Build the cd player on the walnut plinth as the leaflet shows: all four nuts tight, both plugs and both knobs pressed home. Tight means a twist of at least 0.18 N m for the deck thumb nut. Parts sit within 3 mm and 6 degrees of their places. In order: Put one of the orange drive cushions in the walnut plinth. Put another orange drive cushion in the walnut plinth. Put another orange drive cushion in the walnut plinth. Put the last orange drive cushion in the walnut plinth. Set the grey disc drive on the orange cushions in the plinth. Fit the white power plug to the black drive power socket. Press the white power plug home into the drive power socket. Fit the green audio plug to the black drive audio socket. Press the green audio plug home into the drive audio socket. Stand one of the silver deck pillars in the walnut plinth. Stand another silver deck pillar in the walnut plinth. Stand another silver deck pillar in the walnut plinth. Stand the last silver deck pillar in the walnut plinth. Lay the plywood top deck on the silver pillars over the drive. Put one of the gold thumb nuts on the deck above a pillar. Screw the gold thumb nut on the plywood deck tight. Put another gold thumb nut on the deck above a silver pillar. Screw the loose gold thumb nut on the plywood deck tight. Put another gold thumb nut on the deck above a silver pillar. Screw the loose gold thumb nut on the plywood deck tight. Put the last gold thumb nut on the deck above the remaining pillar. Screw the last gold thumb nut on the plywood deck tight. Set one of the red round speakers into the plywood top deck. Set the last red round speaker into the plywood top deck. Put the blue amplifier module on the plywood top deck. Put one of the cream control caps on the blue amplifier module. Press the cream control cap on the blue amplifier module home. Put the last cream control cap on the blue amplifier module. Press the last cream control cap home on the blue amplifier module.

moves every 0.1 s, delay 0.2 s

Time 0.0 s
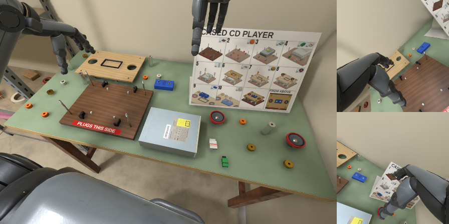C553 R518548344500600500532500595096t517487622i529606624m506607625r482607621e589518281 L427571356500600501467501406096t517513622i529394623m506393625r482393621e385582273

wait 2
R498503499499500502500
R494507497498499505500
R489511495496499508500e503506501
R485514492494499511500e503506501
R481517489492500515500e505510501
R477519486490500519500e507514501
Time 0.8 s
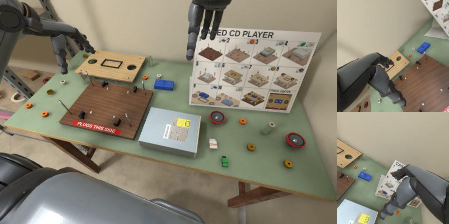C553 R514552342492600496530507595096t517487622i529606623m506607625r482607621e590519281 L427571356500600501467501406096t517513622i529394623m506393625r482393621e385582273

R473518483488501522500e509517501
R471517480485503525500e509519501
R468514477482505528500e509522501
R466509475479507530500e510524500
R466501476476510533500e510525499
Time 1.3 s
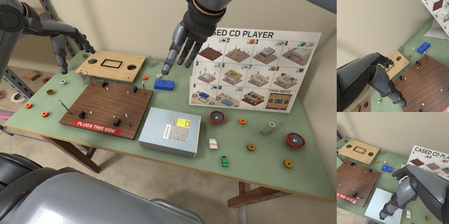C553 R499560332454585474524540589096t517487622i529606623m506607625r482607621e594527282 L427571356500600501467501406096t517513622i529394623m506393625r482393621e385582273

R468494478472513535500e511530498
R471487483467516536500e512530496
R476480491463519537500e510531495
R483474502458523537500e511532494
R490467513452526537500e509533492
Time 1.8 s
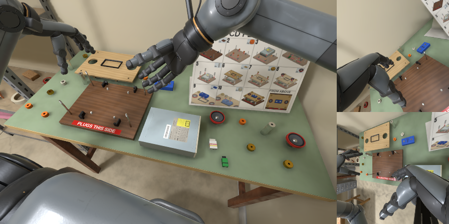C553 R480556320410523462500586551096t517487622i529606623m506607625r482607621e599541282 L427571356500600501467501406096t517513622i529394623m506393625r482393621e385582273

R497462525445528537500e506531493
R504460535441528537500e503525495
R510465540438526535500
R514470540438522533500
R516479537438518533500
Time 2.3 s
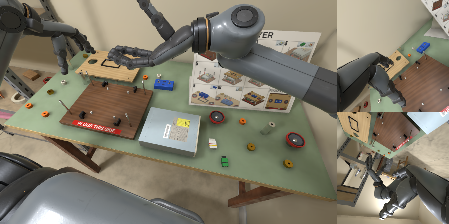C553 R478534335417452529445578472096t517487622i529606623m506607625r482607621e602556279 L427571356500600501467501406096t517513622i529394623m506393625r482393621e385582273

R518489534437515533500
R519500532437513534500
R517510527438511534500
R514518521437510534500
R511524515438510533500e496511500
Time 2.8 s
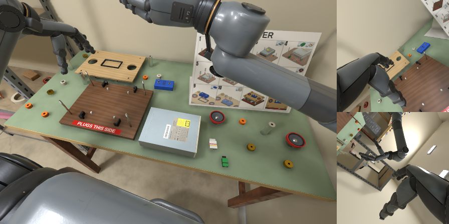C553 R488529356456493589413479455096t517487622i529606623m506607625r482607621e601562278 L427571356500600501467501406096t517513622i529394623m506393625r482393621e385582273

R508529507440510532500e496510500
R506531502441511531500e496513499
R504534496443511528500e496512499
R502536490445512525500e497509499
R504538485449514518500
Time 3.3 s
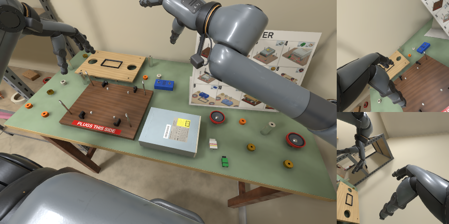C553 R493546361452563561445424536096t517487622i529606623m506607625r482607621e599569278 L427571356500600501467501406096t517513622i529394623m506393625r482393621e385582273

R508537483458515508500
R513535482469513498500e500501499
R519530484479510489500e501500499
R523526485486508483500e502496500
R526522487491506480500e504494500
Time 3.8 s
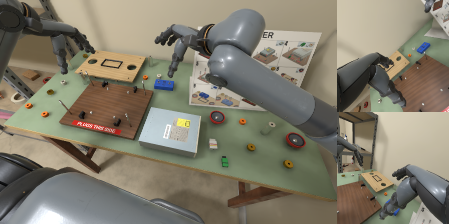C553 R497567351449585514474469591096t517487622i529606623m506607625r482607621e599573277 L427571356500600501467501406096t517513622i529394623m506393625r482393621e385582273

R527518488494504480500e503494500
R526515489495503482500e503495499
R523511489496502484500e503495499
R521508490496502486500e502495500
R518506491497502488500e502496500
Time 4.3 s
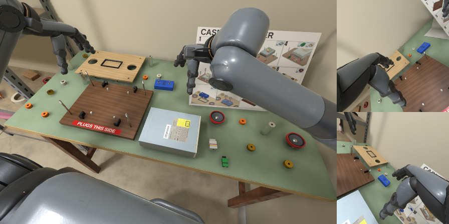C553 R512579344481598505476491597096t517487622i529606623m506607625r482607621e600571276 L427571356500600501467501406096t517513622i529394623m506393625r482393621e385582273

R514505493497501491500e501497500
R510503495498501493500e500498501
R507501497499501495500
R503501498
hold
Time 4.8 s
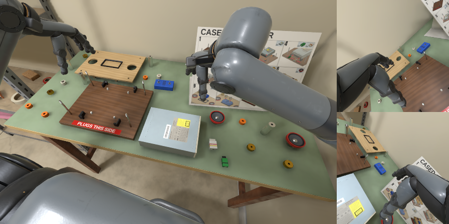C553 R521581340499600501478499598096t517487622i529606623m506607625r482607621e601569276 L427571356500600501467501406096t517513622i529394623m506393625r482393621e385582273

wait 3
Lr501508501
Lr503537497
Lr505563472
Lr504556453
Lr502530451
